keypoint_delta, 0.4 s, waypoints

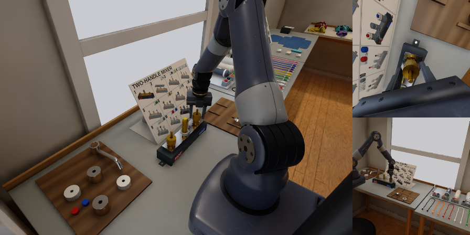R 117 553 739, 0 100 0, 100 0 -2, 48. Base. Camera 655, 2 61 79, 100 -3 0

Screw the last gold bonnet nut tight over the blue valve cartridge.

R499500500520501499482501500 B500500500
